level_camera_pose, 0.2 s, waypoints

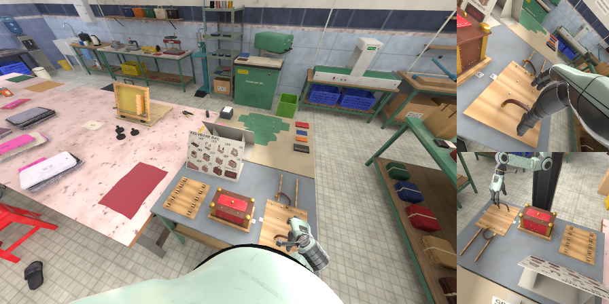R 301 816 229, 0 100 0, 36 0 93, 102, tips 20 -5 148, 31 117 151, 8 116 150, -14 49 80. Base. Head 23 46. Camera 940, 0 72 70, 100 0 0
R575704307500600500536500593102t500500500i500500500m500500500r500500500 B500500500 E500500

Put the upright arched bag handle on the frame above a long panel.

R575707307500600500536500593088t500506500i500491499m500489500
